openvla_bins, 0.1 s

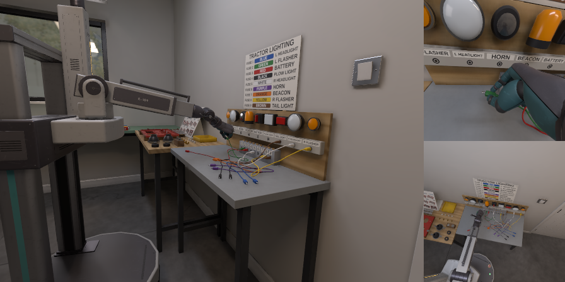R 98 -23 1339, 6 74 67, 100 -9 1, 0, tips 15 37 122, 16 59 122, 7 32 70, -8 28 65, -17 31 56. Base. Camera 1074, 2 -99 -17

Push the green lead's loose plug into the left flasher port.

125 124 132 129 138 130 0 128 129 128 128 127 127 128 128 128 128 129 128 128 128 128 128 128 128
